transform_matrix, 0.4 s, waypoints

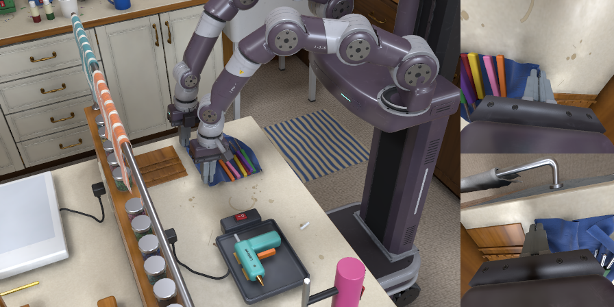R 556 -162 821, 14 0 -99, -99 -2 -14, 2. L 545 20 820, 13 1 -99, 99 2 13, 6. Base. Camera 823 1033 1780, -25 -72 -64, -93 36 -4
right matrix: 0.018 -0.990 0.139 0.556 -1.000 -0.017 0.005 -0.162 -0.002 -0.139 -0.990 0.821; gripper: 0.002
left matrix: -0.019 0.991 0.133 0.545 1.000 0.018 0.010 0.020 0.008 0.133 -0.991 0.820; gripper: 0.006
base: 0.000 0.000 0.000

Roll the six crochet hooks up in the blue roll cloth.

right matrix: 0.018 -0.990 0.139 0.556 -1.000 -0.017 0.005 -0.161 -0.002 -0.139 -0.990 0.822; gripper: 0.004
left matrix: -0.019 0.991 0.132 0.545 1.000 0.018 0.010 0.021 0.008 0.132 -0.991 0.820; gripper: 0.021
